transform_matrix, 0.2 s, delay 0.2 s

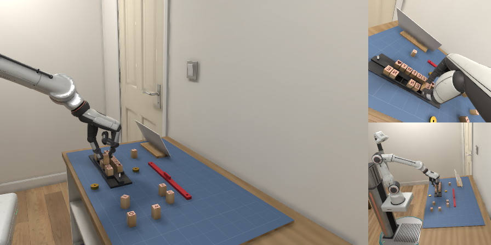R 496 119 94, 1 -1 -100, 100 9 1, 5, tips 21 47 177, 23 83 178, 9 64 89, -14 61 79, -31 59 72. Base. Camera 344 -891 489, 41 87 -26, 91 -42 3
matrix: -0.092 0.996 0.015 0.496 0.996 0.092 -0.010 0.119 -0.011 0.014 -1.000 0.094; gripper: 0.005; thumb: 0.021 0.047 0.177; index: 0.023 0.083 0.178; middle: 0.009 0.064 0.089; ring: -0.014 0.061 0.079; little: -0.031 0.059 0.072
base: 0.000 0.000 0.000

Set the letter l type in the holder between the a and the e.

matrix: -0.083 0.996 0.028 0.496 0.997 0.083 -0.004 0.119 -0.007 0.028 -1.000 0.067; gripper: 0.000; thumb: 0.022 0.059 0.173; index: 0.024 0.071 0.175; middle: 0.009 0.063 0.090; little: -0.030 0.059 0.073
